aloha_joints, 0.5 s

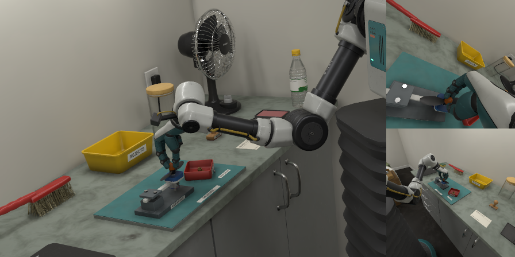R joints 31 -4 82 -35 -92 53, 552 -290 107, 0 0 -100, 50 -87 0, 7, tips 7 36 123, 23 53 124, 7 62 127, -9 42 56, -22 40 52. Torso joints 456. Base. Camera 709 1344 742, -13 -94 -31, -97 18 -14
[0.541, -0.071, 1.439, -0.617, -1.611, 0.930, 0.07, 0.007, 0.036, 0.123, 0.023, 0.053, 0.124, 0.007, 0.062, 0.127, -0.009, 0.042, 0.056, -0.022, 0.040, 0.052, 0.456, 0.000, 0.000, 0.000]

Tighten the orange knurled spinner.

[0.514, -0.039, 1.550, -0.493, -1.587, 0.701, 0.67, 0.014, 0.008, 0.124, 0.023, 0.088, 0.124, 0.006, 0.087, 0.125, -0.010, 0.041, 0.064, -0.021, 0.039, 0.057, 0.456, 0.000, 0.000, 0.000]
